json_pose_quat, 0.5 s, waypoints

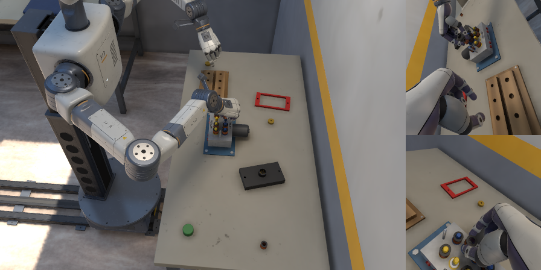R 558 13 108, -11 29 -95, 91 42 2, 7, tips 15 31 125, 15 62 125, 7 45 62, -10 43 55, -22 42 50. L 458 271 150, 24 11 -97, -42 91 0, 14, tips 15 -26 124, 15 -67 126, 6 -43 74, -10 -41 66, -21 -39 59. Base. Camera 628 -946 1144, -11 63 -77, 99 17 0
{"right": {"position": [0.558, 0.013, 0.108], "rotation": [0.128, -0.531, -0.833, -0.092], "gripper": 0.007, "thumb": [0.015, 0.031, 0.125], "index": [0.015, 0.062, 0.125], "middle": [0.007, 0.045, 0.062], "ring": [-0.010, 0.043, 0.055], "little": [-0.022, 0.042, 0.050]}, "left": {"position": [0.458, 0.271, 0.150], "rotation": [0.128, -0.215, 0.968, 0.029], "gripper": 0.014, "thumb": [0.015, -0.026, 0.124], "index": [0.015, -0.067, 0.126], "middle": [0.006, -0.043, 0.074], "ring": [-0.010, -0.041, 0.066], "little": [-0.021, -0.039, 0.059]}, "base": [0.000, 0.000, 0.000]}

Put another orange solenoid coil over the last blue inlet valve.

{"right": {"position": [0.558, 0.013, 0.084], "gripper": 0.000, "thumb": [0.016, 0.043, 0.121], "index": [0.017, 0.051, 0.122], "ring": [-0.011, 0.044, 0.055]}, "left": {"index": [0.016, -0.067, 0.125]}}
